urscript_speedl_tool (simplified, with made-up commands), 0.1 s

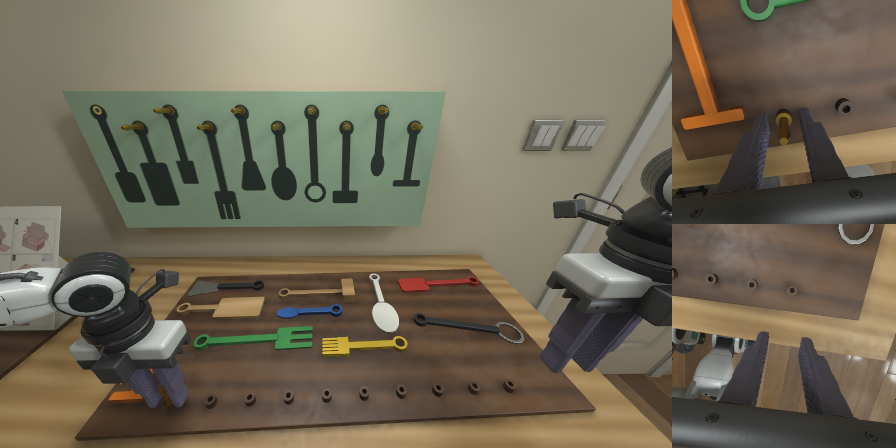R 326 311 195, 0 100 0, 100 0 3, 34. L -297 449 214, 0 100 0, 100 0 1, 34. Base. Head -1 27. Camera 491, 0 45 89, 100 0 0

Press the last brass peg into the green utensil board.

right: speedl(in_tool([0.000, 0.000, 0.000, 0.00, 0.00, 0.00]), a=5)
right: rq_move(187)
left: speedl(in_tool([0.000, 0.000, 0.000, 0.00, 0.00, 0.00]), a=5)
left: rq_move(255)
set_base([0.000, 0.000, 0.00])
set_head([0.00, 0.00])
